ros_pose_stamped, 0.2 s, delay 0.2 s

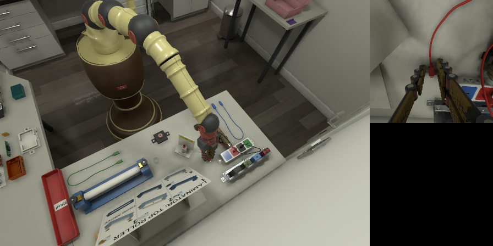R 823 309 844, 19 5 -98, -28 96 0, 25. Base. Camera 1048 52 1757, -43 21 -88, 37 93 4
pose: {position: {x: 0.8226, y: 0.3089, z: 0.8443}, orientation: {x: -0.139, y: 0.985, z: 0.012, w: 0.098}}
gripper: {position: 0.0250}
base: {forward: 0.0000, left: 0.0000, turn_left: 0.000}

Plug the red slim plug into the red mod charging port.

pose: {position: {x: 0.8223, y: 0.3088, z: 0.8431}, orientation: {x: -0.141, y: 0.985, z: 0.012, w: 0.097}}
gripper: {position: 0.0070}
